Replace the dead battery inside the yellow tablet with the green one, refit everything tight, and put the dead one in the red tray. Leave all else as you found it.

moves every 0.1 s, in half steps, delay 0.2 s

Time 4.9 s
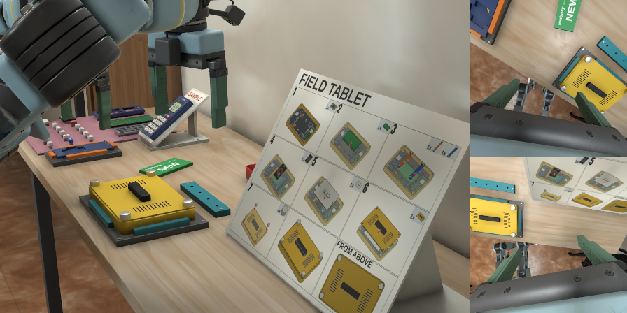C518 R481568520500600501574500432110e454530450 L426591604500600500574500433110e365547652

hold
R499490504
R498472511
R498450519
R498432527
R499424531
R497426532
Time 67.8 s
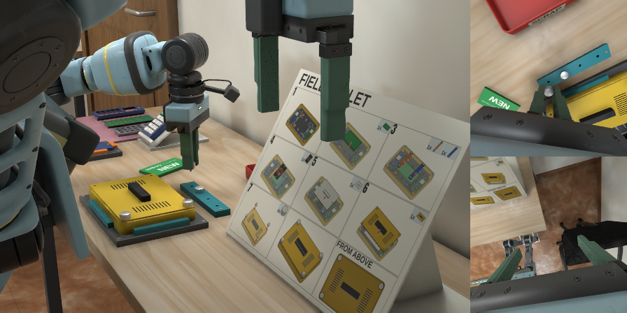C518 R513543421500600500544500410110e461512370 L475614600500600500468500405016e402576619

hold
L500500500
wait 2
L500502500
L498506500
L498510500
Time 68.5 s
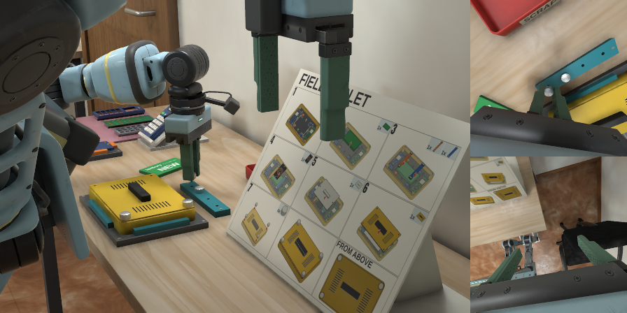C518 R513543421500600500544500410110e461512371 L475619600500600500465500406016e401578619

L500510500
L500510500
L500512500
L500512500
L500510500
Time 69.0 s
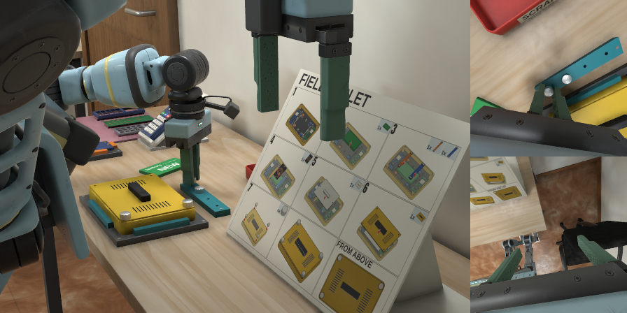C518 R513543421500600500544500410110e461512371 L475621600500600500465500406016e401579619

L500506500
hold
hold
L500502500500502500512
hold
hold
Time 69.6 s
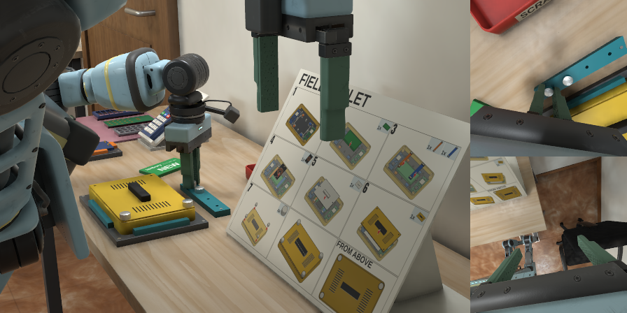C518 R513543421500600500544500410110e461512371 L475623600500600500465500406016e401580619

hold
L500486500
L500462500
L500446498500510500500
L496448493500530500500
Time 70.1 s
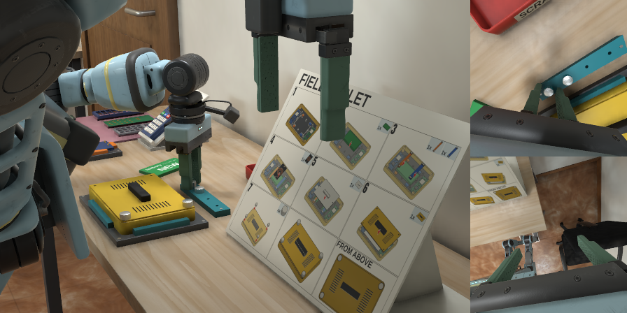C518 R513543421500600500544500410110e461512371 L475622600500600500464500407028e401580619

L491460480500558500500
L485472463498584500500e502488500
L480484449498598500500e502488500
L476492442500602500500e502494500
L473498439500604500500e502500500
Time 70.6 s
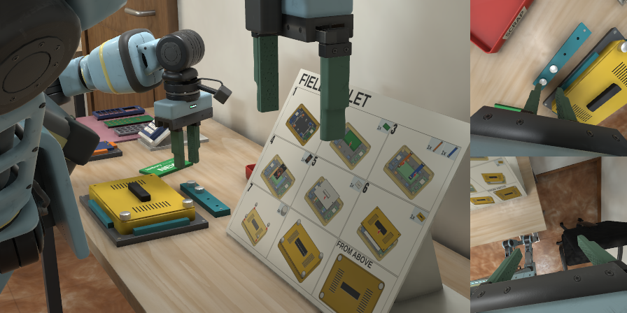C518 R513543421500600500544500410110e461512370 L473611596500600500431500428028e402576619

L473498439500604500500e504502499
L473500439500602502500e504488501
L472502437499602502500e512482497
L475500438498602500500e512490497
L473500439498604500500e519500493
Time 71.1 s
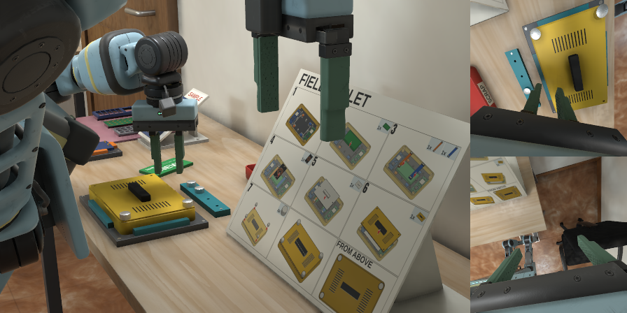C518 R513543421500600500544500410110e461512371 L466610580500600500401500515028e402574619

L473500439498604500500e523504492
L473500439500602500500e527506492
L475500438500602500500e529488491
L475500438500602502500e533480490
L476500442499602502500e534488488
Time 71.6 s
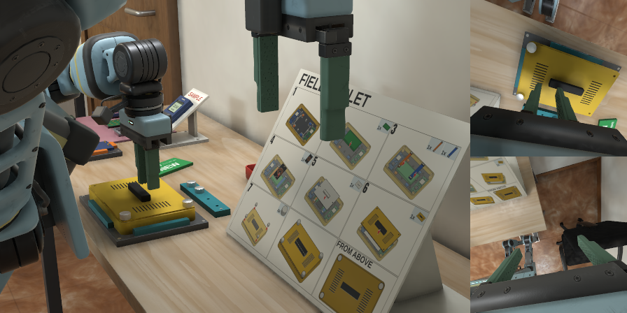C518 R513543421500600500544500410110e461512371 L458610563500600500456500590028e407573618

L477502448498604500500e535502483
L482504459498596500500e531508484
L487504470498584500500e522508489
L491504481500560500500
L496502493500528500500
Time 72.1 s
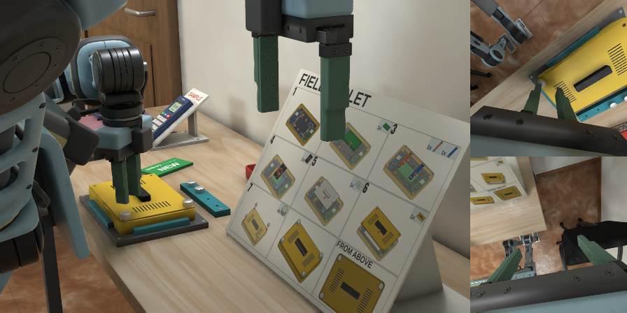C518 R513543421500600500544500410110e461512371 L452610548500600500547500588028e416572615

L500502498
hold
hold
L500508498
L499518496
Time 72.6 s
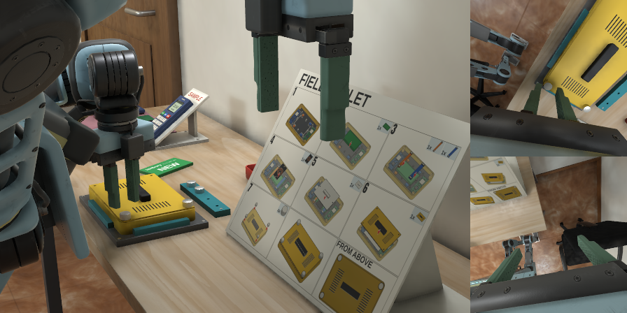C518 R513543421500600500544500410110e461512371 L451611546500600500569500572028e418573614

L500522498
L500520500
L500516500
L500514500
hold
